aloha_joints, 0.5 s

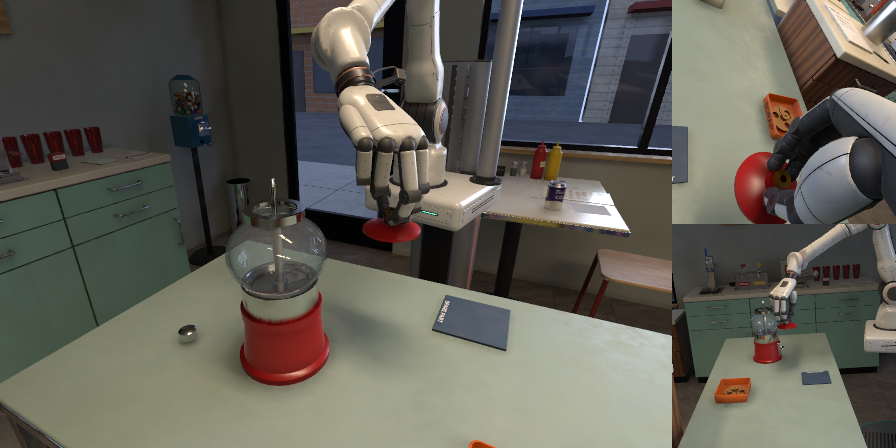R joints -9 7 114 32 54 -102, 544 213 250, 2 2 -100, 38 93 3, 17, tips 22 47 176, 34 86 177, 8 86 178, -14 60 79, -31 59 72. Torso joints 589. Base. Camera 1019 505 450, -70 -61 -38, -65 76 -1
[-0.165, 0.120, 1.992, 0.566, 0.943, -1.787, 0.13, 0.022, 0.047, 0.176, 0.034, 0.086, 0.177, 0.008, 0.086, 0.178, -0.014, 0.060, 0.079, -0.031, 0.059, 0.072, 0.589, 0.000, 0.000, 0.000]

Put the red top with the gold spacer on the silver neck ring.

[-0.074, 0.128, 1.755, 0.363, 1.067, -1.502, 0.02, 0.024, 0.076, 0.166, 0.031, 0.073, 0.173, 0.008, 0.072, 0.172, -0.014, 0.061, 0.079, -0.030, 0.059, 0.073, 0.589, 0.000, 0.000, 0.000]
